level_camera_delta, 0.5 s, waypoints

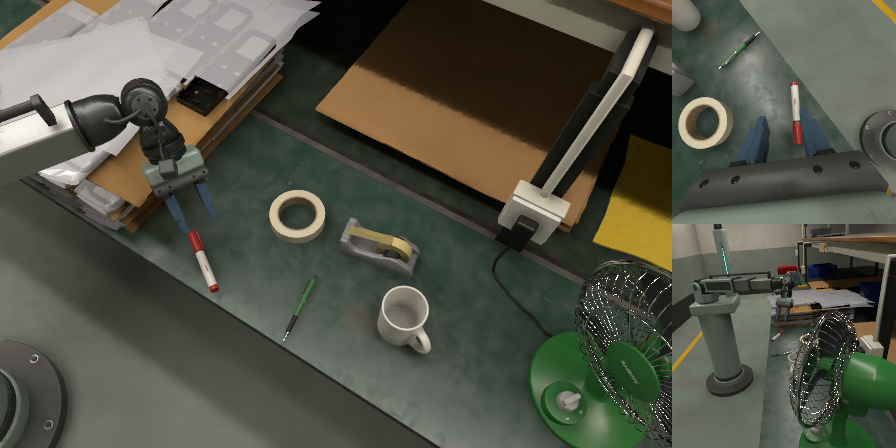R -224 796 466, 27 84 -47, -85 -2 -53, 44. Camera 909, 3 87 50, 100 -3 0

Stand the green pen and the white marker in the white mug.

R493559470497513495500
